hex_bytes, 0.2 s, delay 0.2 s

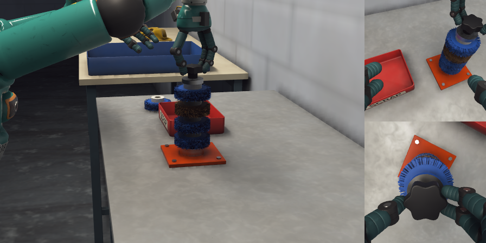R 27 237 1227, -1 100 -1, 77 1 63, 38, tips 0 -30 145, 12 27 146, -12 25 146. L -99 203 1363, 74 65 -19, -24 0 -97, 104, tips 0 61 145, 12 -60 147, -12 -60 147. Base. Camera 464, 0 29 96, 100 0 0

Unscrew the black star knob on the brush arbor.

7FC7E58288127FC7EDD0B8008008008008008008008008008008008008008008002DA800800800800800800800800800800800800
